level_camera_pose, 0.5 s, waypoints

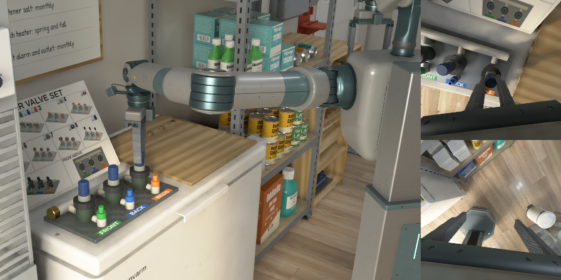R 600 529 2076, 0 100 0, 97 0 23, 128. L -184 728 1546, 0 100 0, 15 0 99, 27. Base. Camera 1691, 1 40 92, 100 -4 0
R650632769500600500597500523128 L454682637500600500515500599027 B500500500

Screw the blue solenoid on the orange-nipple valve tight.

L454682637500600500580500559023
